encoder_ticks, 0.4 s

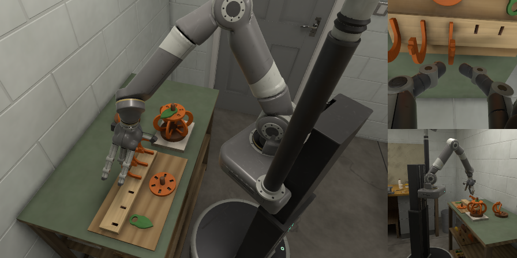R joints -20 29 34 115 -39 38 -62, 408 398 183, 11 14 -98, -57 82 5, 21, tips 0 -23 176, 30 125 157, 0 21 178, -30 125 157. Torso joints 860. Base. Camera -196 623 971, 50 -48 -72, -66 -75 4
1822,2373,2435,3362,1609,2484,1343,21,0,-23,176,30,125,157,0,21,178,-30,125,157,860,0,0,2048

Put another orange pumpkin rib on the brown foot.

1794,2407,2403,3366,1584,2440,1386,21,0,-23,176,30,125,156,0,22,178,-30,125,157,860,0,0,2048
